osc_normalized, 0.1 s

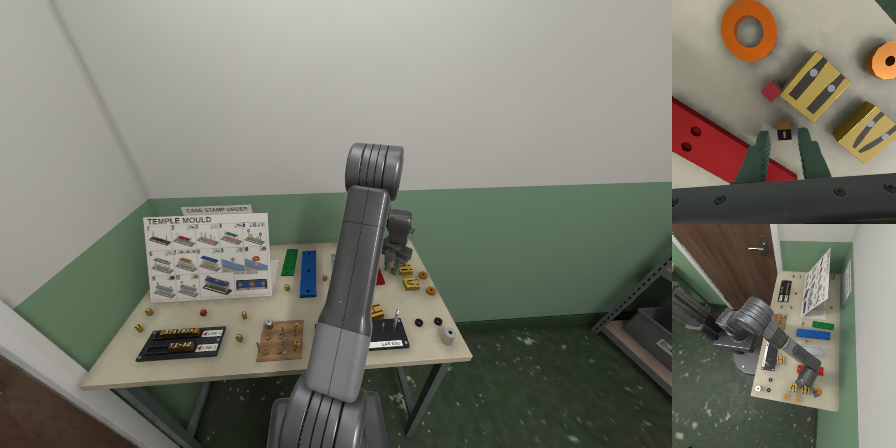R 558 -264 25, 1 0 -100, -71 -70 -1, 28. Base. Camera -80 -7 678, 83 -6 -56, -7 -100 0

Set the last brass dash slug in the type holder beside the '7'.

[0.000, 0.000, 0.000, 0.000, 0.000, 0.000, 0.99, 0.000, 0.000, 0.000]
